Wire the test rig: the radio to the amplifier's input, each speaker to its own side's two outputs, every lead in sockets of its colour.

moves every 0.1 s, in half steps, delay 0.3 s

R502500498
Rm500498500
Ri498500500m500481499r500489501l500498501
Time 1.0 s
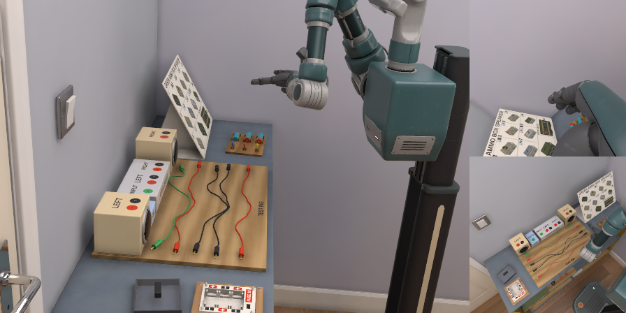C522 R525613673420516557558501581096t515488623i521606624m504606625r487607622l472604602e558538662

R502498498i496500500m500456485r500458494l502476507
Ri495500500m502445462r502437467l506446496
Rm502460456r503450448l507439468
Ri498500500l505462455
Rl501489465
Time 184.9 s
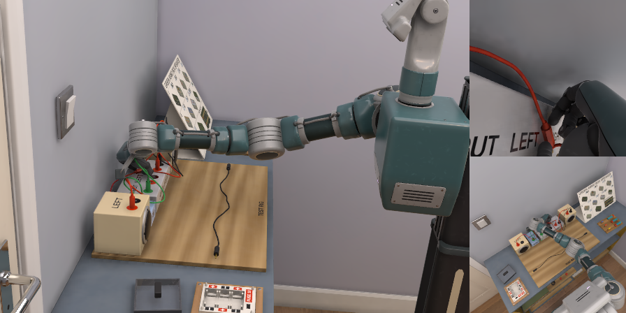C522 R441679645535579550418499557009t517530606i518564608m506544574r490540566l478539560e525642630

R502500498t500502500i500495500
Rt501503500i501495500
Rt501500500i500499500
Rt501502498i501497498m500500499r500500499l501500499
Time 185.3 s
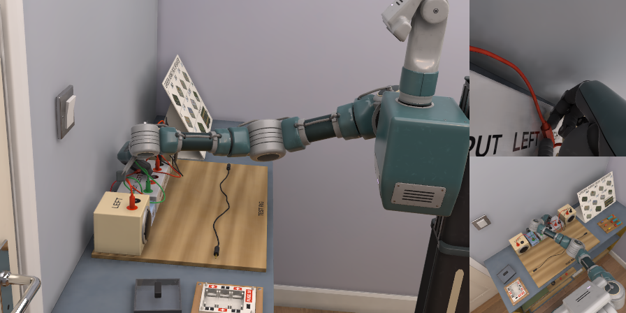C522 R441679645533579552418496557004t517532606i518558608m506544574r490540566l478539560e525643631

Rt501505497i501495496m500500497r500500497l501500497
Rt501506497i501494496
Rt501506497i501493497m500500497r500500497l501500497
Rm500500497r500500497l501500497
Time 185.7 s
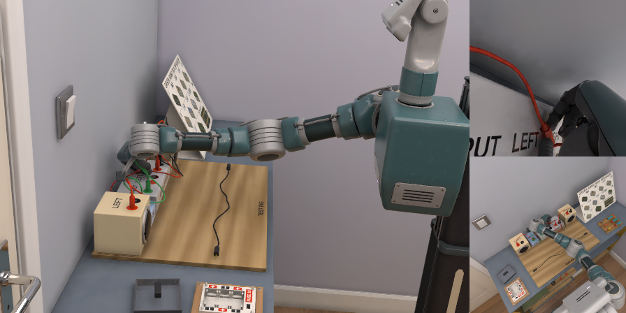C522 R441679645533579552418496557002t517533606i519557608m506544574r490540565l479539559e525643631

R502498498t502508496i502492496m500500497r500500497
R504494498i502491496m500500497r500500497l500500498
R504488498498500502500t501509496m500500497r500500497l500500498
R504480500496502504500t501508496m500500497l500500498
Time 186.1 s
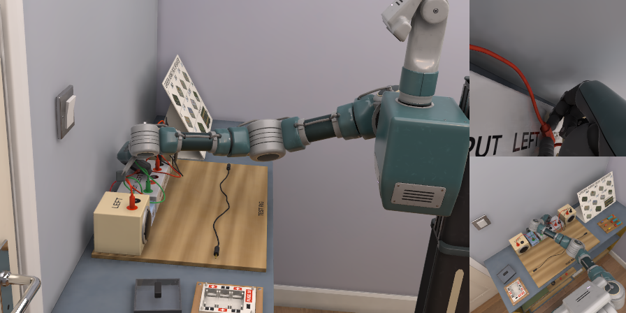C522 R441679645533579552418496557002t517534606i519557608m507544570r490540561l480539555e525643631

R506474499493502509500t501505498i500495498m500500497r500501498l500501498
R508470497487504513500t501504498i500496498m500500497
R510472497480506518500m500501498r499501499l500501499
R510472495476508524500r499501499l500501499
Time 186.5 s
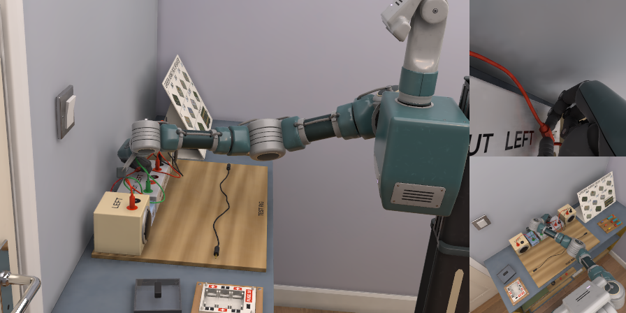C522 R441677645532580551418496558001t517534606i520556608m507544566r491540558l479539553e526643632

R512472495474508526500r499502499
R511474493474508526500
R511474493472508525500
R513478491472508525500
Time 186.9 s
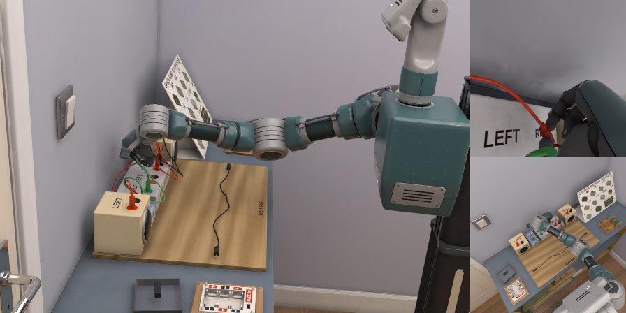C522 R442672644521590537422493562002t517534606i519557608m507545563r490541557l479541551e528645637

R513478489474508526500
R515480485474508526500e524522520
R515482483474508526500
R515484483474508526500
